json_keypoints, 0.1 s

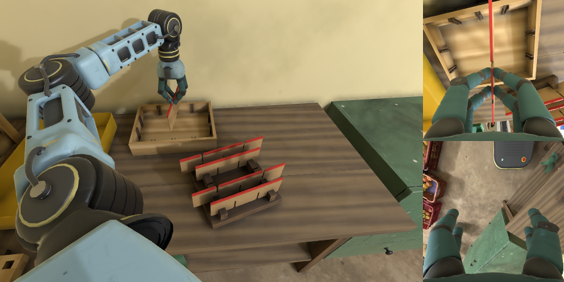R 416 -224 1122, 0 0 -100, 0 100 0, 112, tips 19 -66 131, 19 66 131, -19 66 131, -19 -66 131. L 399 589 978, -2 0 -100, 69 -72 -1, 0, tips 19 4 130, 19 -8 131, -19 -8 131, -19 5 130. Head 49 45. Camera 106 63 1361, 46 53 -71, 75 -66 0
{"right": {"points": [415.9, -224.1, 1242.3, 415.7, -290.0, 1122.3, 415.7, -158.3, 1122.3], "thumb": [18.6, -65.8, 131.2], "index": [18.6, 65.7, 131.2], "middle": [-18.6, 65.7, 131.2], "ring": [-18.6, -65.7, 131.2]}, "left": {"points": [400.6, 589.5, 1097.8, 405.5, 581.8, 977.7, 391.7, 596.2, 977.9], "thumb": [18.6, 4.0, 130.3], "index": [18.6, -8.3, 130.7], "middle": [-18.6, -7.6, 130.5], "ring": [-18.6, 4.9, 129.9]}, "head": [0.855, 0.785]}

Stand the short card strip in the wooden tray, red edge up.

{"right": {"points": [416.0, -224.2, 1242.3, 415.8, -290.1, 1122.3, 415.7, -158.4, 1122.3]}, "left": {"points": [401.8, 618.8, 1063.7, 407.5, 614.9, 943.5, 391.5, 626.8, 944.0], "thumb": [18.6, -19.4, 115.3], "index": [18.6, 25.9, 106.1], "middle": [-18.6, 26.6, 106.2], "ring": [-18.6, -25.3, 107.3]}}
